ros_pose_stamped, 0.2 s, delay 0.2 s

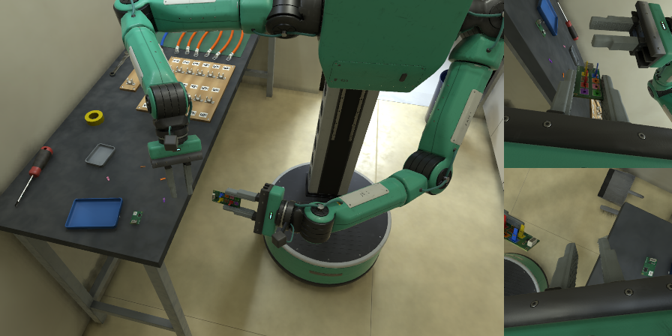R 500 -460 989, 45 12 -88, 43 -90 10, 26. L 495 -349 962, -21 -98 -1, -49 10 87, 29. Camera 1005 -245 1679, -65 -7 -76, -10 99 0
right_pose: {position: {x: 0.5000, y: -0.4602, z: 0.9891}, orientation: {x: -0.943, y: -0.228, z: -0.241, w: 0.006}}
right_gripper: {position: 0.0260}
left_pose: {position: {x: 0.4949, y: -0.3486, z: 0.9616}, orientation: {x: 0.663, y: -0.254, z: 0.108, w: 0.696}}
left_gripper: {position: 0.0290}

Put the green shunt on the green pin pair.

right_pose: {position: {x: 0.4584, y: -0.4866, z: 0.9800}, orientation: {x: -0.819, y: -0.549, z: -0.167, w: -0.004}}
left_pose: {position: {x: 0.4950, y: -0.3485, z: 0.9616}, orientation: {x: 0.663, y: -0.255, z: 0.108, w: 0.696}}
left_gripper: {position: 0.0000}
